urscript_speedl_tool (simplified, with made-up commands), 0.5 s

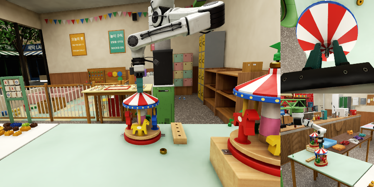R -9 130 751, 0 100 0, 6 0 -100, 30. Base. Camera 382, -1 20 98, 100 5 0

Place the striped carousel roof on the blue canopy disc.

speedl(in_tool([0.001, -0.002, 0.004, 0.00, 0.00, 0.00]), a=5)
rq_move(140)
set_base([0.000, 0.000, 0.000])
